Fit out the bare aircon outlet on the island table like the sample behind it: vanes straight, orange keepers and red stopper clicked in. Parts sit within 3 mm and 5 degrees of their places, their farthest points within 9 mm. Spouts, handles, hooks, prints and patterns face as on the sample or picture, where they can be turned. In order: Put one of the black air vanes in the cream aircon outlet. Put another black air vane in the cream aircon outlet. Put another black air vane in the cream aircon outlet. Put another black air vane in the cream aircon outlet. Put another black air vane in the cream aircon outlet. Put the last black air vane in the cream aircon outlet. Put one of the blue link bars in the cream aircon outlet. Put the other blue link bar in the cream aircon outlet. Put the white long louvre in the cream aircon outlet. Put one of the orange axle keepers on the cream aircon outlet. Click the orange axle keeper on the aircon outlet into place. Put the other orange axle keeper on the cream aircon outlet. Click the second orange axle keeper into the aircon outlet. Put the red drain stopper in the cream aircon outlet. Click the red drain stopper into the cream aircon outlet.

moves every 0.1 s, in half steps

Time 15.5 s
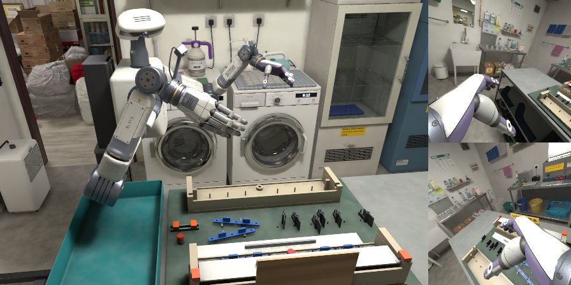C529 R506590449574556537546498411096t515488623i521606624m504606625r487607622l472604602e420636437 L566618597507562422401515503096t515512623i521394624m504394625r487393622l472396602e489654664

hold
Rm500498500
Ri498500500m500481499r500489501l500498501
Ri496500500m500456485r500458494l502476507
Ri495500500m502445462r502437467l506446496
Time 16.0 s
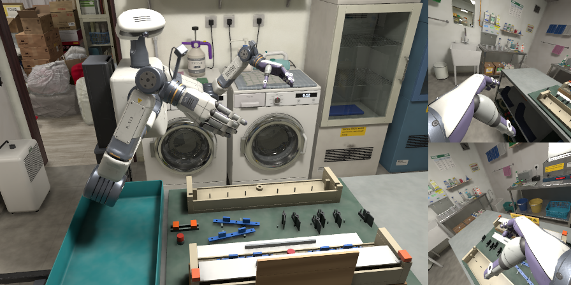C529 R506590450574556537546498411085t515488623i518605624m504571617r487576620l473588608e420636437 L566618597507562422401515503096t515512623i521394624m504394625r487393622l472396602e489654664

Rm502460457r503450448l507440468
Ri498500500m502483470l505462455
Rl501489465
Rm500499494l500500486
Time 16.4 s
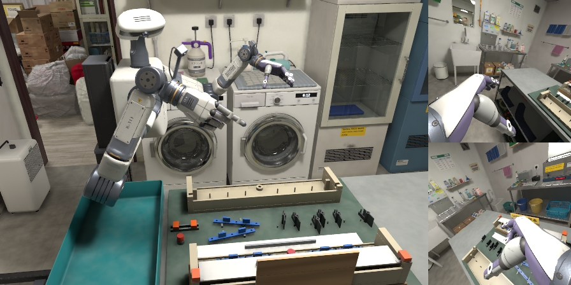C529 R506590450574556537546498411071t515488623i516605624m506544579r490539571l479538566e420636437 L566618597507562422401515503096t515512623i521394624m504394625r487393622l472396602e489654664

Rm500500495r500501495l500501494
Lm500502500
Li498500500m500519499r500511501l500502501
Li496500500m500544485r500542494l502524507
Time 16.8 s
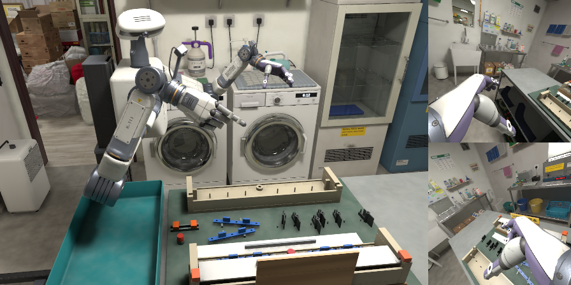C529 R506590450574556537546498411072t515488623i515606624m506544574r490540566l478539560e420636437 L566618597507562422401515503096t515512623i520394624m504407625r487401622l472398603e489654664

Li495500500m502555462r502563467l506554496
Lm502540457r503550448l507560468
Li498500500m502517470l505538455
Ll501511465
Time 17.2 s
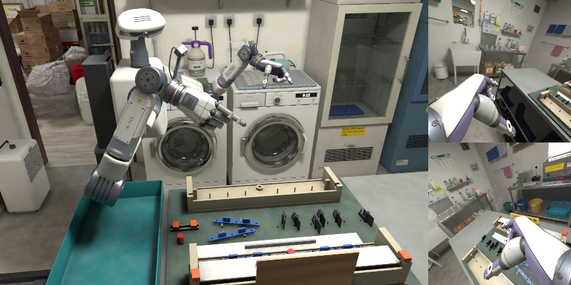C529 R506590450574556537546498411072t515488623i515606624m506544574r490540566l479539560e420636437 L566618597507562422401515503071t515512623i516395624m506456580r490460572l479463570e489654664

Lm500501494l500500486
Lm500500495r500500498l500498495
Re506504500 Lr500499496l501499497
Re525512499 Lr500499496
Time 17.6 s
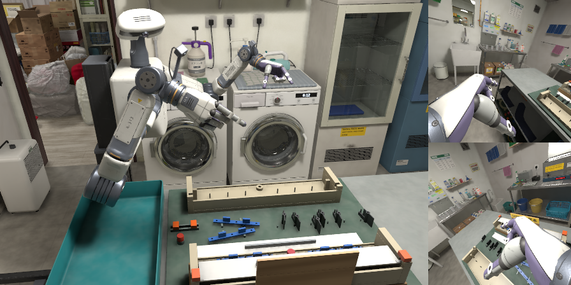C529 R506590450574556537546498411072t515488623i515606624m506544574r490540566l478539560e420636437 L566618597507562422401515503072t515512623i515394624m506457574r490460568l479461560e489654664

Re540518500 Lr500500498l500500499
Re544520501 Lr500500499
Re541518502
Re541516502
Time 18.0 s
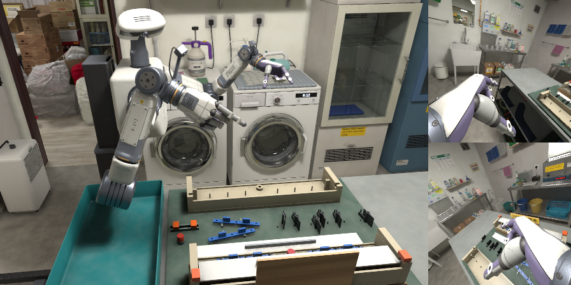C529 R506590450574556537546498411072t515488623i515606624m506544574r490540566l478539560e427640437 L566618597507562422401515503072t515512623i515394624m506457574r490460566l479461560e489654664

Re541516502
Re543514503
Re543512505
Re544512505
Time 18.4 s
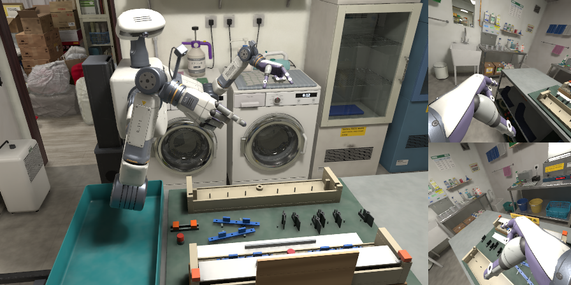C529 R506590449574556537546498411072t515488623i515606624m506544574r490540566l479539560e435642438 L566618597507562422401515503072t515512623i515394624m506457574r490460566l479461560e490654664

Re542512507
R500502500t500508502i500493502e538512507 Lt500492502i500507502
R506510500t500512501i500489501e522514509 Lt500488501i500511501
R515524500498498501500t500512501i500487501 Lt500488501i500513501
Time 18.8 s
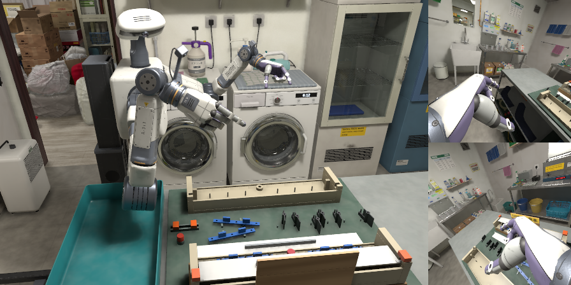C529 R507591450574556537546498411057t515497625i515596626m506544574r490540566l479539560e442645439 L566618597507562422401515503057t515503625i515404626m506457574r490460566l479461560e489654664

R527546500496498501500t500511500i500488500 Lt500489500i500512500
R538566499493496502500t500511500i500488500 Lt500489500i500512500
R551588499493494502500t500511500i500488500 Lt500489500i500512500
R559600499491494503500t500511500i500488500 Lt500489500i500512500
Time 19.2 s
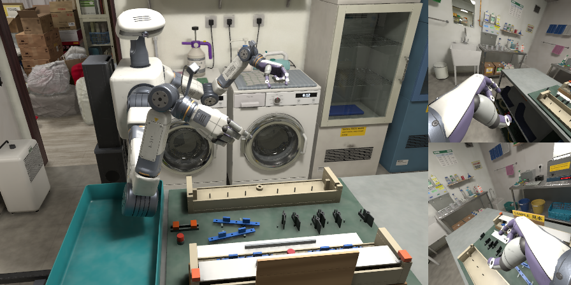C529 R515605450572558537549495413036t515510625i515581625m506544574r490540566l479539560e440654444 L566618597507562422401515503037t515490625i515419625m506457574r490460566l479461560e489654664

R565606501489492503500t500510500i500488500 Lt500490500i500512500
R569604500486492504500t500509500i500488500 Lt500491500i500512500
R576600498484488504500t500509500i500488500e474540530 Lt500491500i500512500
R583594496479486506500t500510500i500495500 Lt500490500i500505500
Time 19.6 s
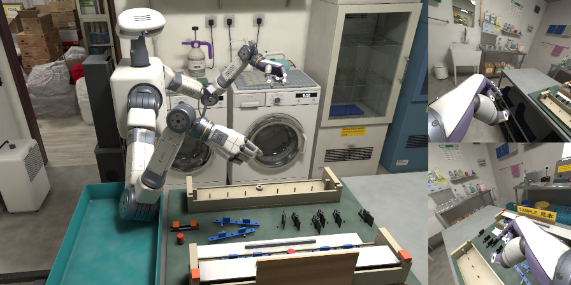C529 R523618450570562536553490415017t515522625i516566626m506543574r490540566l479539560e436664451 L566618598507562422401515503018t515478625i516434626m506457574r490460566l479461560e489654664

R502502494500500500500t500511500i500494500 Li500502500
Rt500502499i500495499r500500499 Lt500497499i500506499m500500499r500500499l500500499
Rt500502499i500492499m500500497r500500497l501501498 Lt500498499i500507499m500500497r500500497l500500497
Rt500502499l501500497 Lt500498499m500500497l501500497
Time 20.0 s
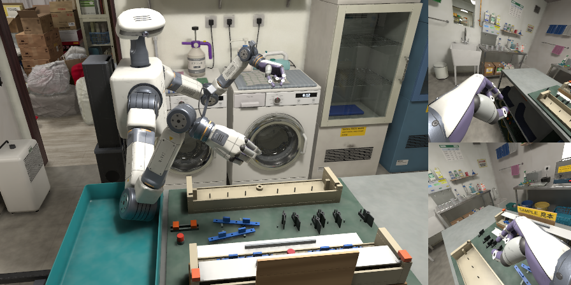C529 R524618450570562536553490416008t515528624i516559625m506543573r490540565l479539559e437664450 L566618597507562422401515503009t515472624i516440625m506457572r490460564l478461558e489654664

Rm500500497r500500497l501500497 Lm500500497r500500497
Rm500500497r500500497l500500498e491496495 Lm500500497r500499498l500499498
Rt500502500r500501498l500501498e478488491 Lt500499500r500499498
Rm500500498e469480486 Lt500499500
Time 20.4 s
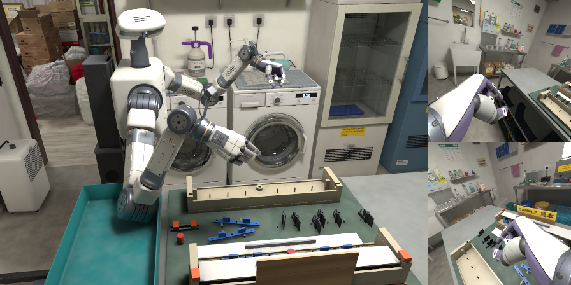C529 R524618450570562536553490416004t515531624i516557625m506544569r490540562l479539556e435663450 L566618597507562422401515503007t515471624i516442625m506457569r490459562l479460556e489654664

R500498500r500501499e469480486
Rt500501500 Lt500499500r500500499
Lt500499500
Rt500501500 Lt500499500
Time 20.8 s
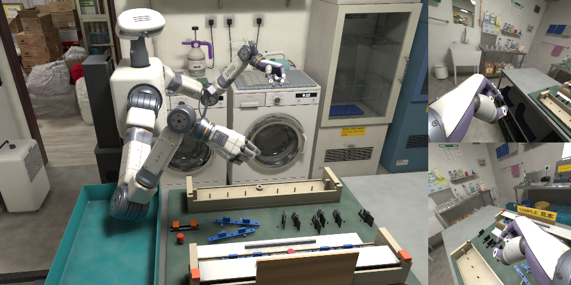C529 R524618450570562536553490415003t516532624i516557625m506544569r490541561l479540555e431661448 L566618597507562422401515503006t516470624i516442625m506457569r490459561l478460555e489654664

L501500498
R500498500t499500501i499505501m500500502r500500502l500500502 L500498500t499500501i499495501m500500502r500500503l500500502
R499490502e500490500 L500490500e500490500
R500476500m500500502e500476500 L500476500m500500502e500476500
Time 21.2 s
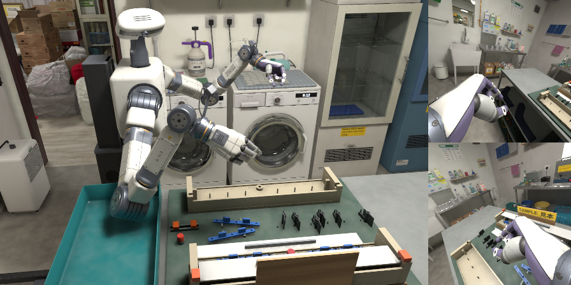C529 R524617450570562536553490415005t515532625i515560625m506544571r490541563l479540557e431660448 L566617597507562422401515503008t515470625i515438625m506456571r490459563l478460557e490653664

R500460500m500500502r499500502l500500502e500460500 L500460500m500500502r500500502l500500502e500460500
R498448499m500500502e503448497 L498446499m500500502e502448499
R500442500m500500502r500500502e504444495 L498440499m500500502r500500502e504444499
R500444500m500500502e504446495 L500442500m500500502l501501501e504446499
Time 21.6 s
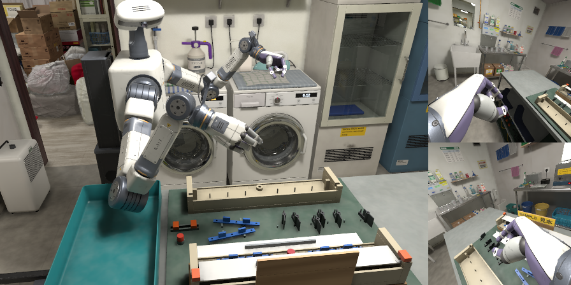C529 R524607450570562536553490415005t515532625i515561626m506544573r490541565l478540559e432651447 L566607597507562422401516503008t515470625i515437626m506457573r490459565l478460559e490645664

R500452500r500499501l500499501e501452498 L500454500e500452500
R500456500r500499501e499456502 L500458500e498456499
R500454500e499454502 L500454500e498454499
R500452500l501500500e500452500 L500450500e500450500
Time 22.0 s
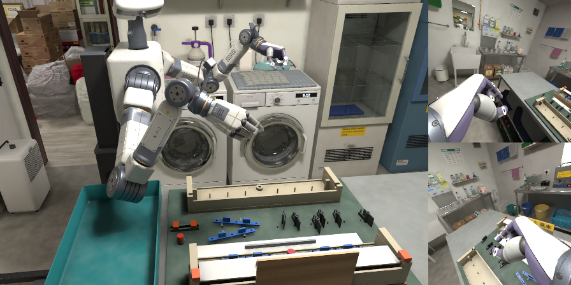C529 R524598450570562536553490415005t515532625i515561626m506544574r490540566l478539560e432642447 L566598597507562422401515503008t515470625i515437626m506457574r490459566l479461560e490636664

R500452500e500452500 L500452500e500452500
R500454500e500452500 L500454500e500454500
R500454500e500454500 L500456500e500454500
R500460500e497458503 L500460500e498458501
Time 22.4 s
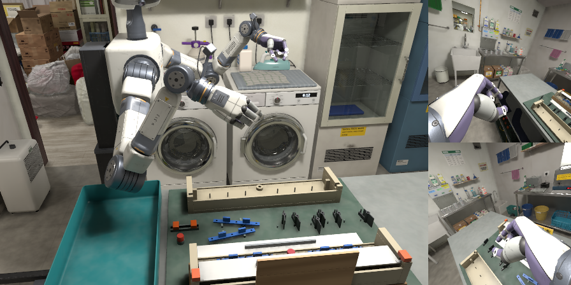C529 R524589450570562536553490415005t515532625i515561626m506544574r490540566l479539559e432633447 L566589597507562422401515503008t515470625i515437626m506457574r490459566l479461560e490627664

R500472500e493470508 L500472500e494466500
hold
hold
hold
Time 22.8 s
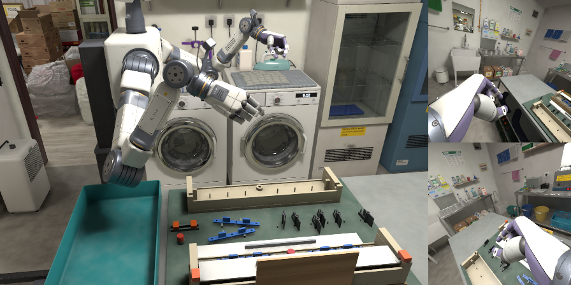C529 R524587450570562536553490416005t515532625i515561626m506544574r490540566l479539559e431630448 L565587597507562422401515503008t515470625i515437626m506457574r490459566l479461560e489623664

hold
hold
R506504500498498501500
R515510498493496502500
R530520497486492504500
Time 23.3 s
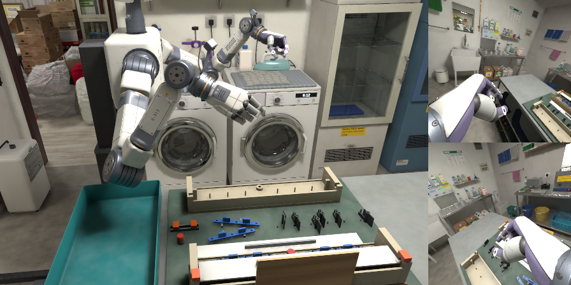C529 R525588450569563536554489416005t515532625i515561626m506544574r490540566l479539559e431629448 L566587597507562422401515503008t515470625i515437626m506457574r490459566l479461560e489623664

R545532495479488506500
R561542493472484508500
R571550492468482509500
R578554492465480510500
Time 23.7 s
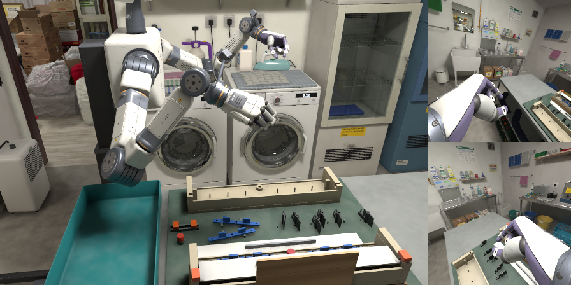C529 R535595448562572531562479424005t515532625i515561626m506544574r490540566l479539559e432626446 L566587597507562422401515503008t515470625i515437626m506457574r490459566l479461560e489623664

R580556491465478510500
R580556491465478510500e516454474
R580556493464478510500e521448473
R580556493464478510500e528440471
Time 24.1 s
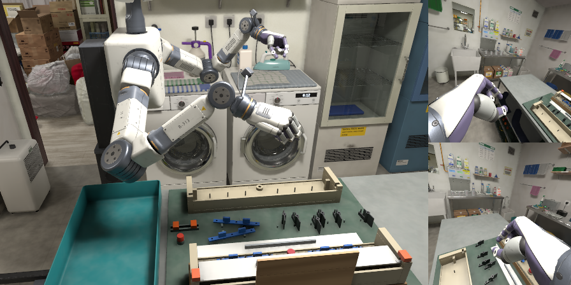C529 R549606446553582522574469440005t515532625i515561626m506544574r490540566l479539559e435618441 L566587597507562422401515503008t515470625i515437626m506457574r490459566l479461560e489622664

R581556493464478510500e534432471
R581556493464480510500
R579556495466480508500
R571550492469482507500e548432485
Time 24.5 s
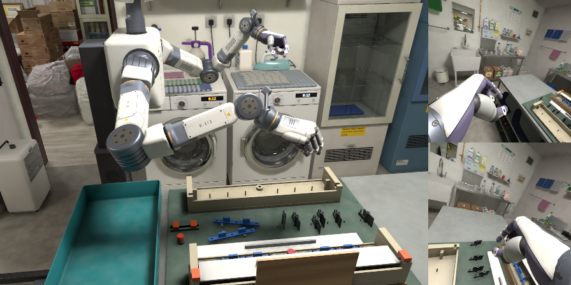C529 R562616445546588511582463457005t515532625i515561626m506544574r490540566l479539559e442604436 L566587597507562422401515503008t515470625i515437626m506457574r490459566l479461560e490623664

R562546490470482508500e554472500
R561544491470484508500e561530519
R569548494470482508500e574560533
R576554496468480509500
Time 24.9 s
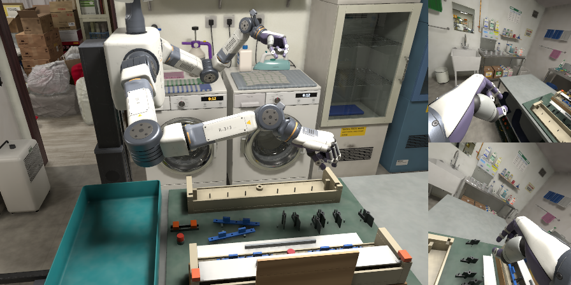C529 R575626443540592497589461476005t515532625i515561626m506544574r490540566l479539559e454605438 L565587597507562422401515503008t515470625i515437626m506457574r490459566l479461560e490623664

R581558495465478510500
R581558495464478510500
R579558495464478510500
R577558494464480510500
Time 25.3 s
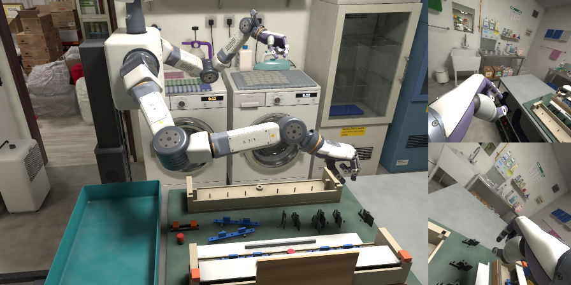C529 R589636442535592484593463496005t515532625i515561626m506544574r490540566l479539559e469613447 L566587597507562422401515503008t515470625i515437626m506457574r490459566l479461560e490623664

R578560492464480510500
R576560492464480510500
R576560492465478510500
R566562495469482507500
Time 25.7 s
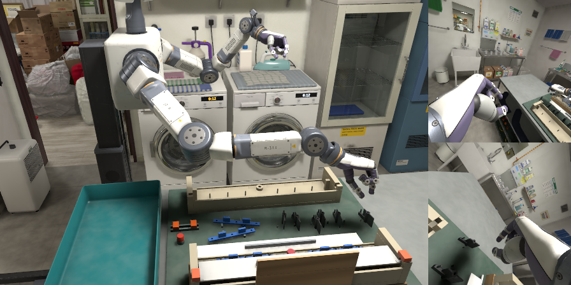C529 R605648440532588465594473519005t515532625i515561626m506544574r490540566l479539559e485614458 L566587597507562422401515503008t515470625i515437626m506457574r490459566l479461560e489623664

R545568495477488506500
R524568497487494502500
R507554496
R502534499
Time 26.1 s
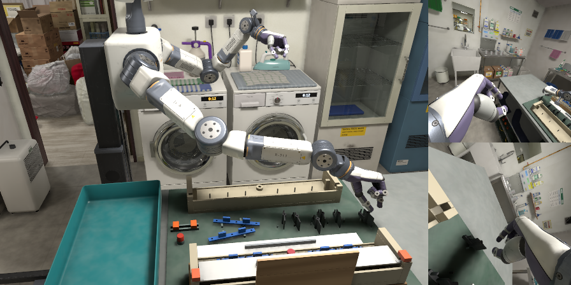C529 R611660439533585458594478527005t515532625i515561626m506544574r490540566l479539559e494615467 L566587597507562422401515503008t515470625i515437626m506457574r490459566l479461560e489623664

R499518498500500500500
hold
hold
R500500500
R500500500
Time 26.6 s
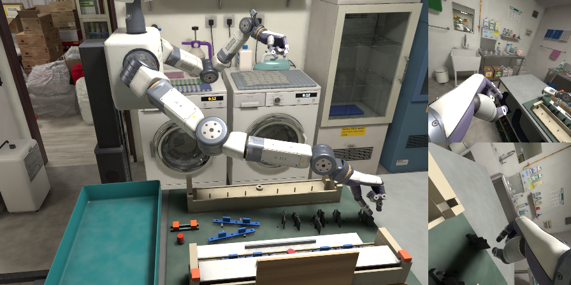C529 R611662439533585458594478527005t515532625i515561626m506544574r490540566l479539559e494615468 L566587597507562422401515503008t515470625i515437626m506457574r490459566l479461560e489623664

hold
hold
R500508500
R498518499
R498528499
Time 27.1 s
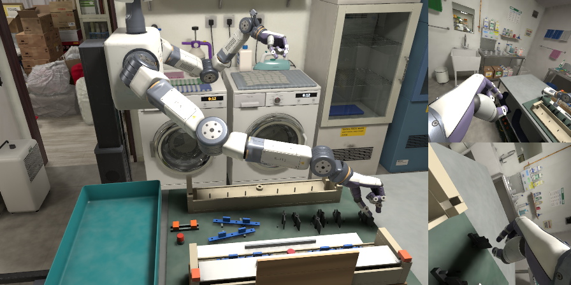C529 R611664439533585458594478527005t515532625i515561626m506544574r490540566l479539559e495615469 L566587597507562422401515503008t515470625i515437626m506457574r490459566l479461560e489623664

R500532500
R500530500
R500522500
R500514500
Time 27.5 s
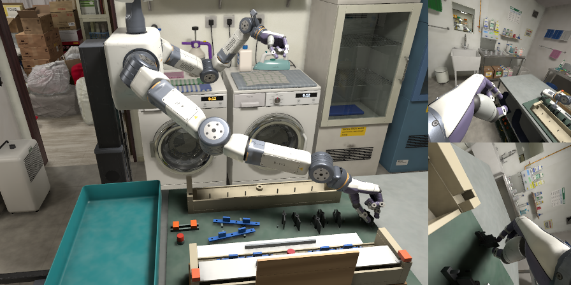C529 R611669439533585458594477527005t515532625i515561626m506544574r490540566l479539559e496616471 L566587597507562422401515503008t515470625i515437626m506457574r490459566l479461560e489623664

hold
hold
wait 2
Rt501506500i501494500
hold
